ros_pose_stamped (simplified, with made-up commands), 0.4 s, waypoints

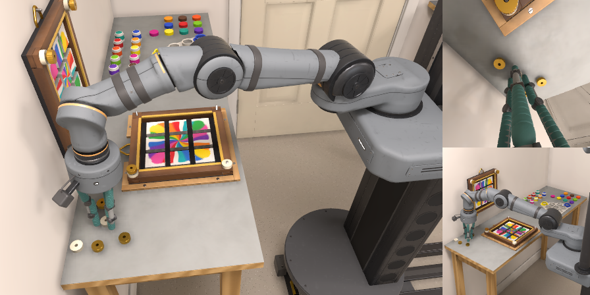R 740 151 15, 8 2 -100, -98 -18 -9, 25. Camera 544 667 700, -9 -72 -69, -99 12 0
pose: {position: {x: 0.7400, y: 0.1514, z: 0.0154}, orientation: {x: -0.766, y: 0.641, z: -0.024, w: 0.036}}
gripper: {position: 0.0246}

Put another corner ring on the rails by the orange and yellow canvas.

pose: {position: {x: 0.7157, y: 0.1458, z: 0.0147}, orientation: {x: -0.767, y: 0.642, z: 0.001, w: 0.001}}
gripper: {position: 0.0219}
